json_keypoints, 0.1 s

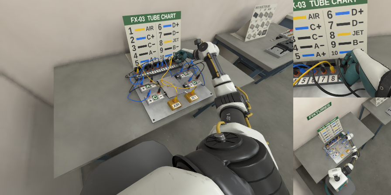R 579 -516 58, 24 61 -76, 94 -35 2, 2, tips 17 34 107, 19 57 108, 7 45 62, -10 43 56, -22 42 51. Base. Head -27 48. Camera 141 -41 487, 46 -30 -84, -45 -89 7
{"arm": {"points": [550.6, -589.2, 148.7, 569.1, -512.5, 57.7, 589.8, -520.2, 58.0], "thumb": [17.2, 34.0, 106.6], "index": [19.3, 57.1, 108.3], "middle": [6.7, 45.2, 62.3], "ring": [-9.8, 43.0, 55.7], "little": [-22.2, 42.1, 51.0]}, "base": [0.0, 0.0, 0.000], "head": [-0.469, 0.838]}

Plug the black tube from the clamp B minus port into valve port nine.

{"arm": {"points": [550.7, -589.7, 141.8, 570.1, -513.4, 50.8, 588.8, -520.3, 51.1], "thumb": [20.1, 56.0, 92.6], "index": [23.3, 37.1, 93.2], "middle": [6.7, 45.2, 62.2], "ring": [-9.8, 43.1, 55.3], "little": [-21.8, 42.2, 51.2]}, "base": [0.1, -0.1, 0.000]}
